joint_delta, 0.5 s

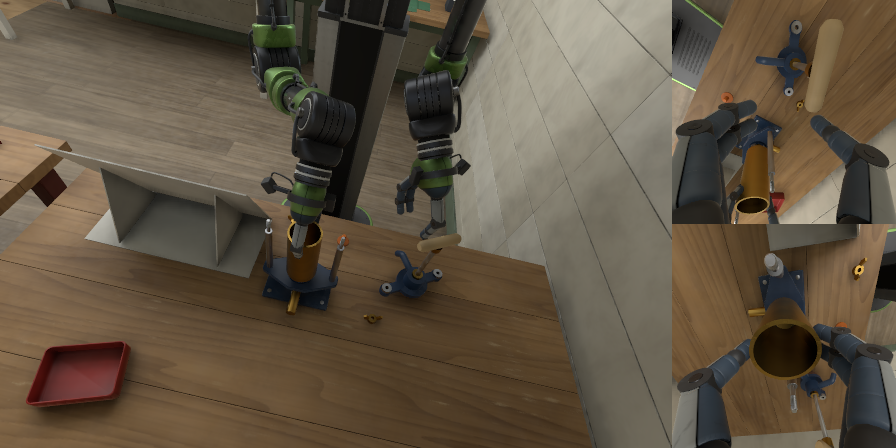R joints -30 11 100 -21 -77 -149, 536 0 214, 0 0 -100, -100 4 0, 61, tips 0 -39 145, 12 39 146, -12 39 147. L joints -12 -9 128 -31 -82 -143, 458 212 252, 12 7 -99, 85 50 14, 59, tips 0 39 145, 12 -38 146, -12 -38 147. Torso joints 724. Base. Camera 903 57 742, -62 0 -79, -18 97 14

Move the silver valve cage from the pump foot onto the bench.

R559577449521484461485t500527493i500477496m500477495 L318550444425380647501t500500500m500500500 B500500500
